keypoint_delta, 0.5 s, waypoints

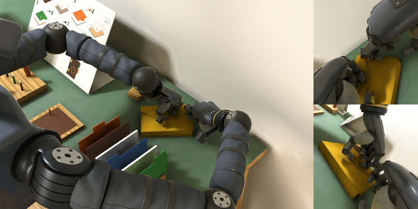R 104 1009 944, -19 94 28, -51 -34 79, 24, tips 16 20 107, 16 74 108, 6 43 74, -10 40 66, -21 39 59. L 25 1008 979, -7 99 -9, -68 -12 -73, 14, tips 17 -26 106, 17 -66 107, 6 -43 74, -10 -40 66, -22 -39 60. Camera 1033, -1 69 72, 100 1 0

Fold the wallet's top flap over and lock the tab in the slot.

R501510539497493530525489530t500500500i500500499m500500500r500500500l500500500 L500503500497499496503501503t500500500i499497502m500500500r500500501l500500501
